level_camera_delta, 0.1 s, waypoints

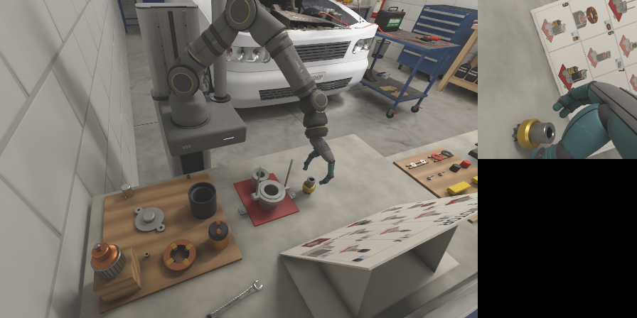R 254 487 481, -26 95 -19, 59 0 -81, 56, tips 13 5 104, 18 73 105, 4 74 106. Base. Camera 1379, 3 67 74, 100 -4 0

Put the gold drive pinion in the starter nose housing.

R494492492517514475501t500500500i500500500m500499500 B501500501
